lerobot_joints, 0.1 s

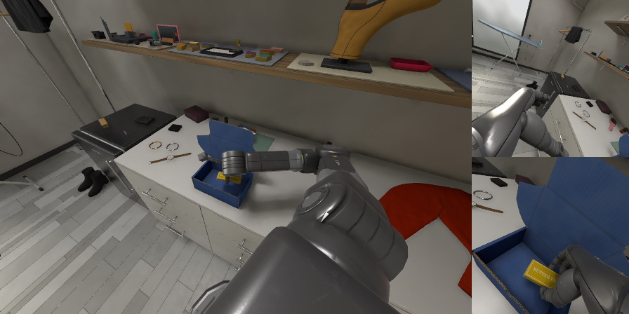R joints 25 66 -40 131 27 -99 108, 376 -354 891, 11 8 -99, 54 -84 0, 21, tips 15 21 124, 15 70 125, 6 45 63, -10 43 56, -22 41 51. L joints 22 35 5 134 54 -78 78, 445 187 1111, 30 -83 -48, -93 -36 3, 96, tips 15 12 123, 21 -106 124, 4 -106 125, -13 -107 122, -28 -104 102. Torso joints 317. Base. Head -46 43. Camera 61 -60 1413, 50 -53 -69, -71 -70 2
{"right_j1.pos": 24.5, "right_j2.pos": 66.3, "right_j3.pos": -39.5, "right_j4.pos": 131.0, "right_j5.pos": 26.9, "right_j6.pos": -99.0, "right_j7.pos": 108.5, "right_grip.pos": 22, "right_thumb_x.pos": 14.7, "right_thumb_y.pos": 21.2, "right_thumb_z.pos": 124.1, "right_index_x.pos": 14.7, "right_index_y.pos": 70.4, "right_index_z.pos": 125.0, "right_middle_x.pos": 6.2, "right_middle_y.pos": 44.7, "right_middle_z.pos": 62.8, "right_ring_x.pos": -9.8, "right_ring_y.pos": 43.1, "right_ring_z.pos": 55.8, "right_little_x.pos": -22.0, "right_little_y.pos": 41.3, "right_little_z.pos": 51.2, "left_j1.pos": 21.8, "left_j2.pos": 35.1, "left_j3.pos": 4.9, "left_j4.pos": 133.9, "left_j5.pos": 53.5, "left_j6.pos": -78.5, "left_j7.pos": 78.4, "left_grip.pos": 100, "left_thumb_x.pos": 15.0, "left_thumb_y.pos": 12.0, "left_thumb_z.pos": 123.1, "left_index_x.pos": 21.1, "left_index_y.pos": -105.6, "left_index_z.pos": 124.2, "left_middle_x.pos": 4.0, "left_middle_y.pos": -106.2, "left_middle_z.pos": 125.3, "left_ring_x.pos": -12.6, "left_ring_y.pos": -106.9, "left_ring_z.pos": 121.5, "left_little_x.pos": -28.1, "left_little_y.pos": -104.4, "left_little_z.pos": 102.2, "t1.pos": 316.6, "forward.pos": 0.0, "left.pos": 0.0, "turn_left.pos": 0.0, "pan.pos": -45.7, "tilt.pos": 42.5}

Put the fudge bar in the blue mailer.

{"right_j1.pos": 24.5, "right_j2.pos": 66.4, "right_j3.pos": -39.5, "right_j4.pos": 130.7, "right_j5.pos": 26.9, "right_j6.pos": -98.7, "right_j7.pos": 108.4, "right_grip.pos": 6, "right_thumb_x.pos": 15.5, "right_thumb_y.pos": 32.7, "right_thumb_z.pos": 121.9, "right_index_x.pos": 16.3, "right_index_y.pos": 57.9, "right_index_z.pos": 122.3, "right_middle_x.pos": 6.2, "right_middle_y.pos": 44.8, "right_middle_z.pos": 62.8, "right_ring_x.pos": -9.9, "right_ring_y.pos": 43.3, "right_ring_z.pos": 55.6, "right_little_x.pos": -21.3, "right_little_y.pos": 40.5, "right_little_z.pos": 51.9, "left_j1.pos": 21.8, "left_j2.pos": 35.1, "left_j3.pos": 4.9, "left_j4.pos": 133.9, "left_j5.pos": 53.5, "left_j6.pos": -78.5, "left_j7.pos": 78.4, "left_grip.pos": 100, "left_thumb_x.pos": 15.0, "left_thumb_y.pos": 11.9, "left_thumb_z.pos": 123.1, "left_index_x.pos": 21.1, "left_index_y.pos": -105.6, "left_index_z.pos": 124.2, "left_middle_x.pos": 4.0, "left_middle_y.pos": -106.2, "left_middle_z.pos": 125.3, "left_ring_x.pos": -12.6, "left_ring_y.pos": -106.9, "left_ring_z.pos": 121.5, "left_little_x.pos": -28.1, "left_little_y.pos": -104.4, "left_little_z.pos": 102.2, "t1.pos": 316.6, "forward.pos": 0.1, "left.pos": -0.1, "turn_left.pos": 0.0, "pan.pos": -45.6, "tilt.pos": 42.5}
